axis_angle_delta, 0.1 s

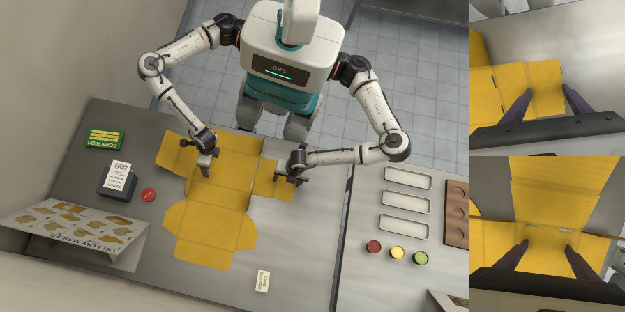R 437 -159 855, 0 0 -100, -99 -14 0, 96. L 393 162 854, 0 -3 -100, -14 99 -3, 81. Base. Camera 872 119 2272, -33 -13 -93, -37 93 0

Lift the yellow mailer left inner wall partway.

right position: -0.1 0.0 -1.3; rotation: 0.98 -0.10 -0.15 0.1; gripper: 9.6
left position: 0.1 -0.3 0.7; rotation: -1.00 -0.03 -0.01 1.4; gripper: 8.1
base: 0.0 0.0 0.0
